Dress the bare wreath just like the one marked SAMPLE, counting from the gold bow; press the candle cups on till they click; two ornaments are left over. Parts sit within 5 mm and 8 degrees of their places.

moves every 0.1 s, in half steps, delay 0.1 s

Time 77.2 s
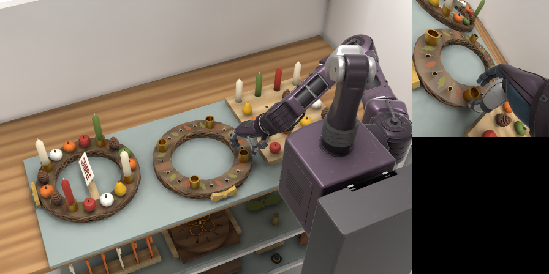C546 R521780512500600500419500559042t513512604i520567606m506567605r491534556l482533550e595712532

R576486526e592476489
R598492536
R606498540e634494462
R607500542e639510446
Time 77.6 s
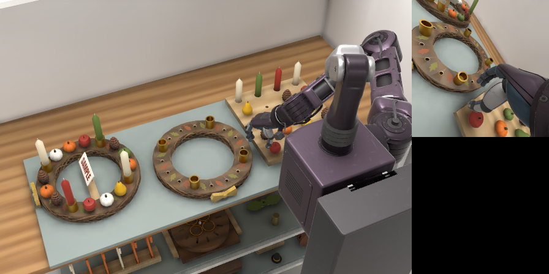C546 R535777518500600500419500559042t513512604i520567606m506567605r491534556l482533550e612708530

R607500542e636512432
R607498542e626512421
R609498542
R602510538
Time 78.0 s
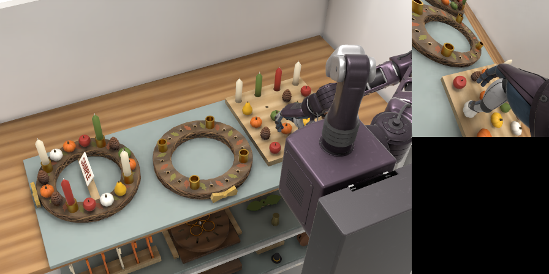C546 R557777527499600500419499559042t513512604i520567606m506567605r491534556l482533550e640710518

R596526539
R574542530
R541550516
R512548505
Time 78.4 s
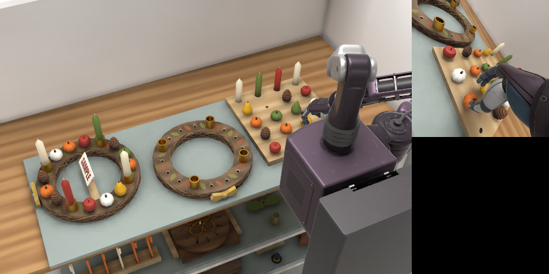C546 R577781535499600500419499559042t513512604i520567606m506567605r491534556l482533550e655712504

R500536502
R498520500
hold
R498500498
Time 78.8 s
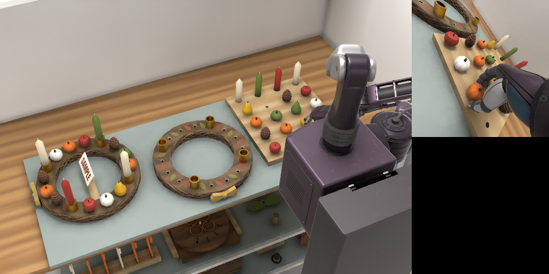C546 R578789536500600500419500559042t513512604i520567606m506567605r491534556l482533550e654714504

hold
hold
hold
R496498496t500505500i500495500m500495500
R494498496e502510496
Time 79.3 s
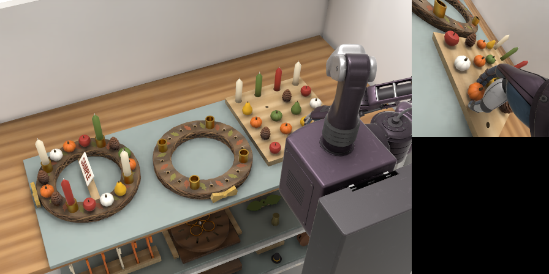C546 R578789536500600500419500559042t513512604i520566606m506567605r491534556l482533550e654714505

Ri500495500m500495500e504508496
R498500498t500504500i500495500m500495500
Ri500497500m500498500
Rt501514497i499493498m499494498r500500498l500500499
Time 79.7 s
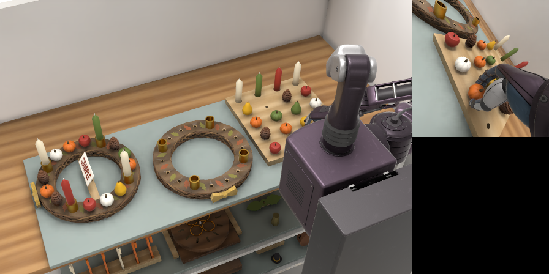C546 R578789536500600500420500559033t513516604i520561606m506561605r491534556l482533550e654715504

Rt502524493i499489497m499491496l500500498
R498498498t503527492i499488497m499489496r500500497
R498490498t503527492i499486497m500488496l501500498
R498478498i498486496m500487496r500500498l501500498
R498466498i498485496r500500498
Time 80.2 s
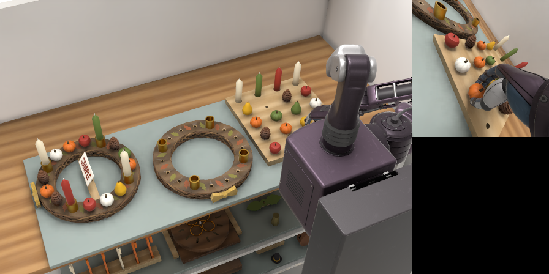C546 R578788536500600500419500559029t513519604i521560605m505560605r491534553l482533547e654715504

R496454496t502524492i498486496m500488496r500500498l500500498
R481442489500494500500t502522493i498488497m500490497r500500498
R463434478500486500500t502520494i498489497m500491497r500500498l500500498
R434452462500478500500t502519495r500500498
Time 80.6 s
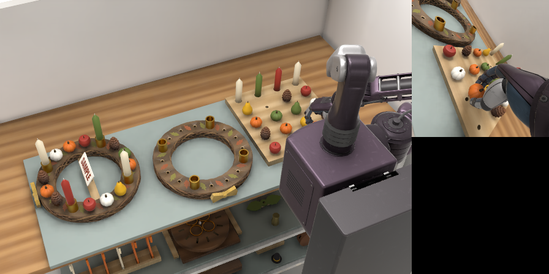C546 R576778534500600500418499557029t513519604i520560605m505560605r492534551l482533545e656713502

R409474447500472500500t502518495i499490497m500492497r500501498l500501499
R396492440500468500500i499490498r500501498l500501499
R396498438500468500500m500492498
R396500438500466500500t502520494i499489497m500491497r500501499l500501499e406498574
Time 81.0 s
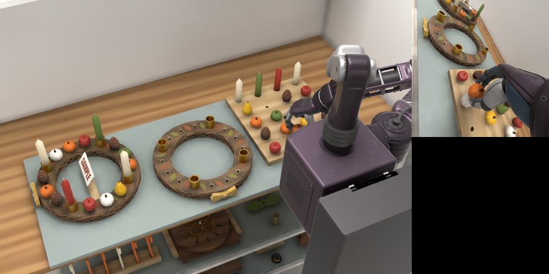C546 R558772523500600500408500540029t513518604i520560605m505560605r492535548l482534544e647711512

R398500438500466500500t502522494i498488497m500490497r500501499e396496568
R396500438500466500500
R396500436500466500500i498488497r500501499
R398500438500466500500
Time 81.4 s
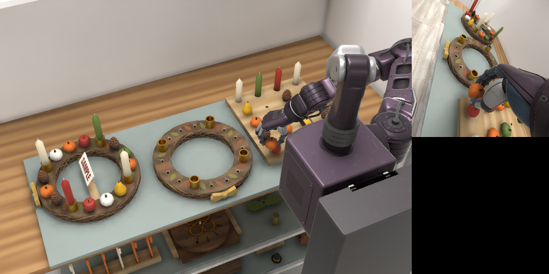C546 R538773510500600501401500517029t513518604i520560605m506560605r492535547l482535543e625711526

R398500436500468502500
R400502438500470502500e379500519
R407504443500474502500
R425514454500480500500
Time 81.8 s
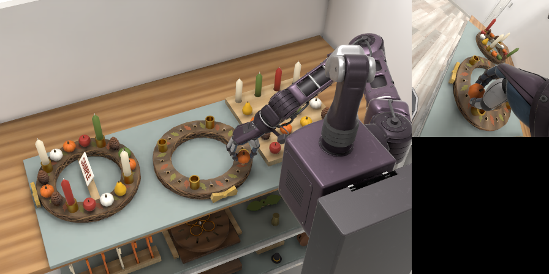C546 R517773498500600501400500494029t513518604i520560605m506560605r492536547l482535543e599711532

R450524469500486500500
R475526483500492502500t502521494
R492522492
R500512498
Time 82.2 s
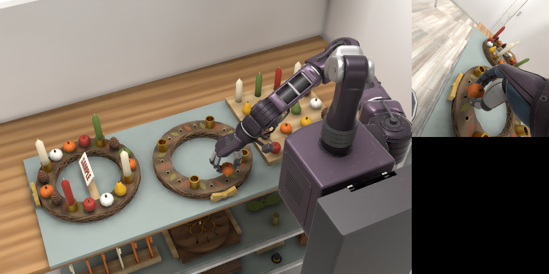C546 R508778492500600501401500486029t513518604i520560605m506560605r492536547l482535543e585714532

R500504498
hold
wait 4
R500506498
R500514498
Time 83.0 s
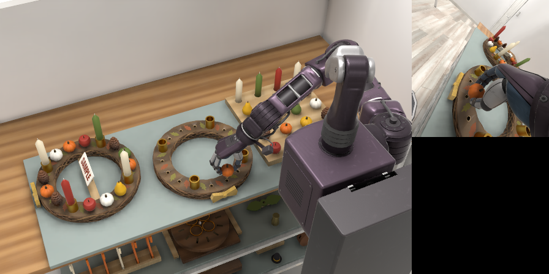C546 R508779492500600501401500486029t513518604i520560605m506560605r492536547l482535543e585716532

R500514498
R498510500
R496508500
R496508498
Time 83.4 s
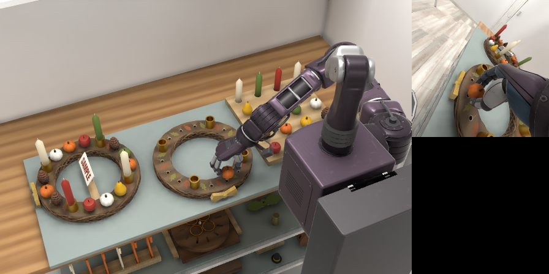C546 R508781492500600501401500486029t513518604i520560605m506560605r492536547l482535543e585718531

R498508498
R500506498
hold
hold
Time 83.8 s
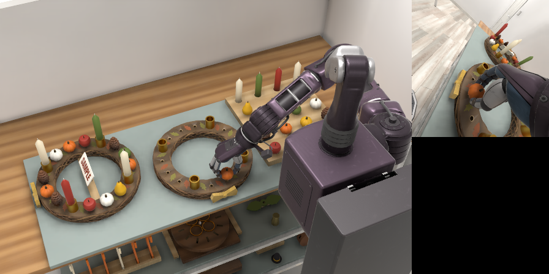C546 R508783492500600501401500486029t513518604i520560605m506560605r492536547l482535543e585719531

hold
R498508498
R498516498
R498518498
R498516498
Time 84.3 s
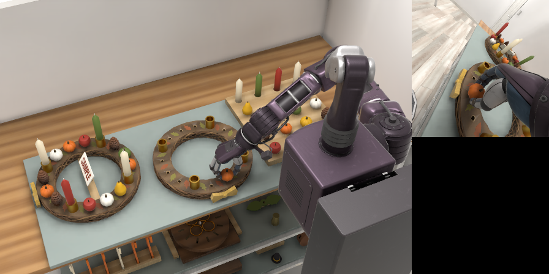C546 R508784492500600501401500486029t513518604i520560605m506560605r492536547l482535543e585720531

hold
hold
R500500498
hold
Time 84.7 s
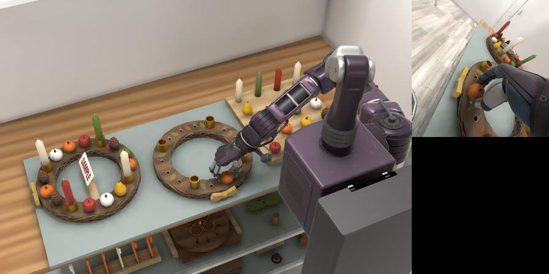C546 R508786492500600500401500486029t513518604i520560605m506560605r492536547l482535543e585722531

hold
Rt501511498i499494499m500495499
Rt500499500i500499500m500499500
Rt500498500i500502500m500502500
Rt500496500i500504500m500504500
Rt500494500i500507500m500507500r500500501l500500501
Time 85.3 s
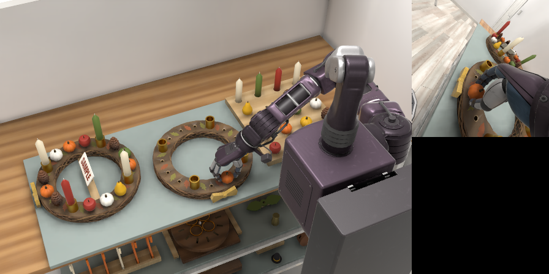C546 R508786492500600501401500486032t513516605i520561605m506561605r492536547l482535543e585722531

Rr500497503l501498502
Rt500497500i500503500m500503500r500498505l500498504
Rr500499503l500499503
R498490498r500500502l500500502
